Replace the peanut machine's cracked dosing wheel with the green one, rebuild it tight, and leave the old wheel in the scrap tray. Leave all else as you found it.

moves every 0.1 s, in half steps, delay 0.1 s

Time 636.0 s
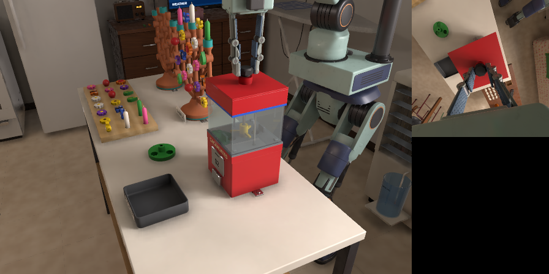C531 R523565441501600501588499548032e567482516

R498500500498394502500
R498500500498396502500e482502516
R498500500498394502500
R498500500498394502500
R498500500498396502500
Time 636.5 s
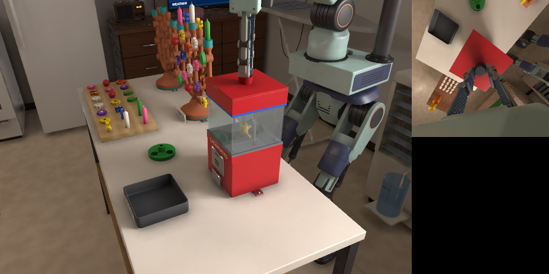C531 R523565441500600501506499600032e562484519

R498500500498406502500
R498500500500424500500
R498500500500456500500
R498500500500484500500
hold
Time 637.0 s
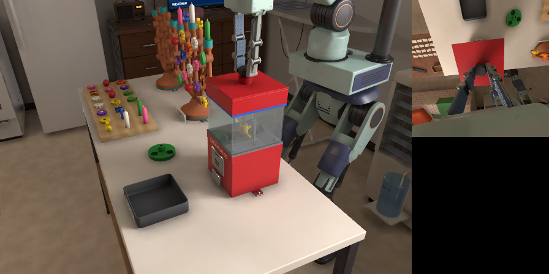C531 R523565441500600500443500582032e559485520

hold
R498500500500506500512
R498500500498514500500
R500500500498536500500
R502500502500560500500
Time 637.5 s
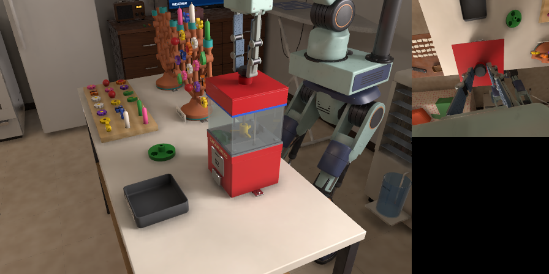C531 R522565441500600500450500586044e560484520

R502500500500582498500
R500500500500598498500
R502500500500606500500
R502500500500606500500
R500500500500606498500
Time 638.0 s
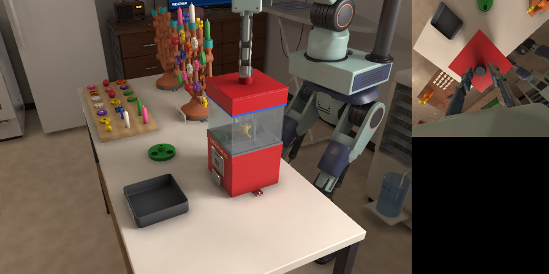C531 R523565441500600500532500595044e565482518

R498500500500606498500
R500500500500604500500
R502498498500604500500
R500500500500604500500
R498502500500606500500
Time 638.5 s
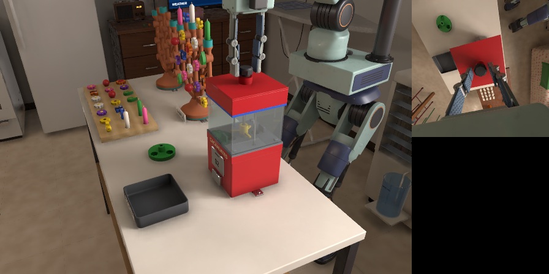C531 R523565441500600500597500524044e569482515

R500500500498608498500
R500498500498604498500
R500500500500604500500
R502500500500606500500
R500500500500606498500
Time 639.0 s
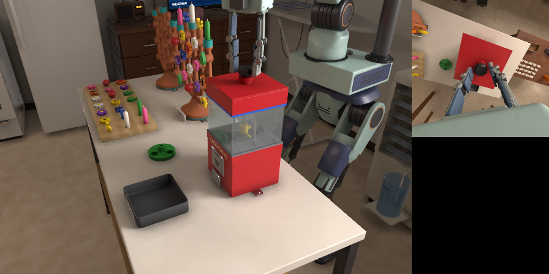C531 R522565441500600500572500431044e573481513

R500500500500606498500
R500502500500608498500
R502500500500606500500
R500498500500606500500
R500500500500606500500
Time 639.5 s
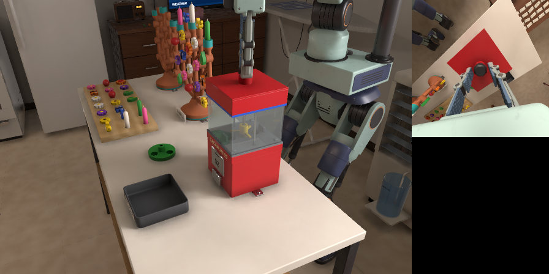C531 R523565441500600500479500402044e576481510

R500500500498604500500
R500500500498606500500
R500500500500606498500
R500502500500604498500
R500500500500596498500
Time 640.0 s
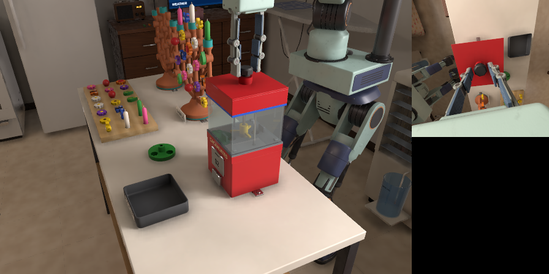C531 R522565441500600500407500464044e580481507

R500498500500580500477
R500500500500552500500
R500502500500530500500
R500500500500508500500
R500500500500488500500
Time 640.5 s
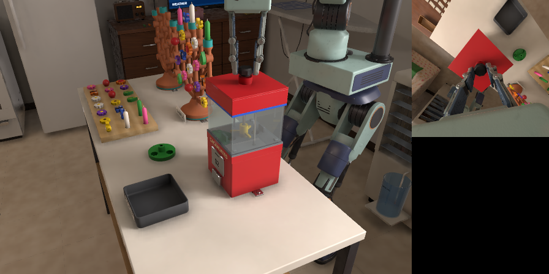C531 R523565441500600500402500517033e581482506

R500500500500462500500
R500500500500440500500
R500500500500416502500
R500500500500400502500
R500500500500396502500
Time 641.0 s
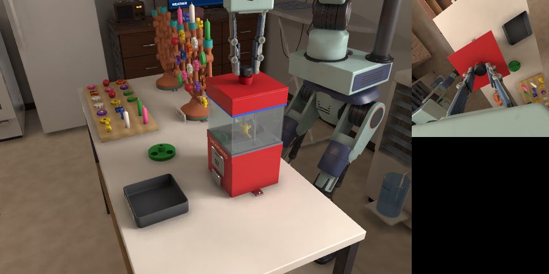C531 R523565441500600500407500464032e579481507

R500500500500392502500
R500500500500392502500
R500500500500390502500
R500500500500392502500
R500500500500392502500
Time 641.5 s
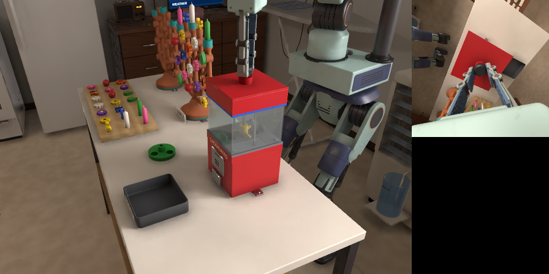C531 R523565441500600500481500402032e576481510

R500500500500392502500
R500500500500390502500
R500500500500392502500
R500500500500394502500
R500500500500392502500
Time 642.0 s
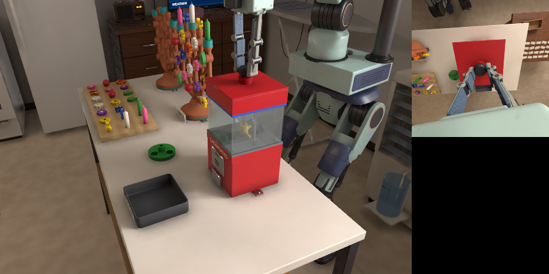C531 R523565441500600500574500433032e572481513

R500500500500390502500
R498500500500394502500
R498500500500392502500
R498500500500392504500
R498500500500392504500
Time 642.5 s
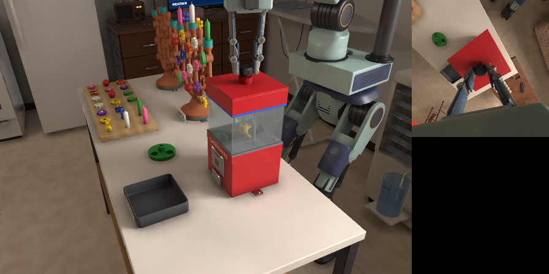C531 R523565441501600500596499528032e568482515

R498500500498392502500
R498500500498394502500
R498500500498394502500
R498500500498392502500
R498500500498392502500e480504516
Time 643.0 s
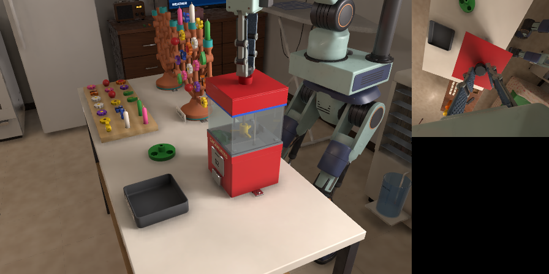C531 R523565441501600501526499596032e564483518

R498500500498394502500
R498500500498404502500
R498500500498422502500
R498500500500454500500
hold
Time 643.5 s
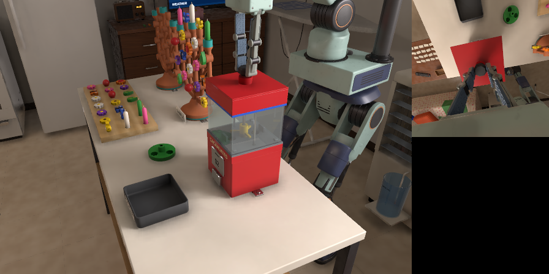C531 R523564441500600500444500583032e559485520

hold
hold
R498500500500506500512
R498500500498514500500
R498500500498536500500
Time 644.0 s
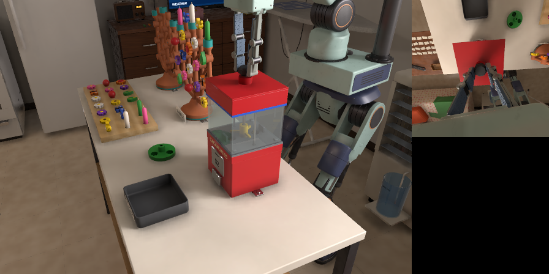C531 R522564441500600500445500584039e559484521

R502500500500560500500
R502500500500582500500
R500500500500598500500
R502500500500604498500
R502500500500606498500
